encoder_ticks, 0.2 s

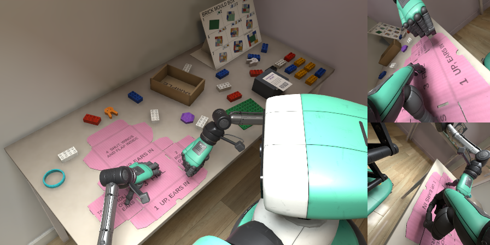R joints 43 57 -51 118 85 -63 -46, 389 -114 41, 7 0 -100, -1 100 0, 0, tips 17 39 106, 19 51 107, 6 44 68, -10 41 61, -22 40 55. L joints 45 33 -49 96 70 -67 -43, 479 45 3, 8 0 -100, -13 99 -1, 96, tips 15 29 113, 20 -122 114, 4 -124 113, -13 -122 111, -28 -117 92. Torso joints 244. Base. Camera 8 378 945, 46 -51 -73, -70 -71 5
2536,2702,1463,3395,3013,1328,1523,0,17,39,106,19,51,107,6,44,68,-10,41,61,-22,40,55,2555,2426,1488,3143,2844,1291,1560,96,15,29,113,20,-122,114,4,-124,113,-13,-122,111,-28,-117,92,244,0,0,2048

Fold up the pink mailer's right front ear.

2549,2710,1454,3387,3032,1337,1518,0,17,40,105,19,50,106,6,44,69,-10,41,61,-21,40,55,2556,2417,1475,3123,2832,1288,1558,96,16,21,117,21,-116,117,4,-121,116,-12,-122,111,-28,-118,91,242,0,0,2048
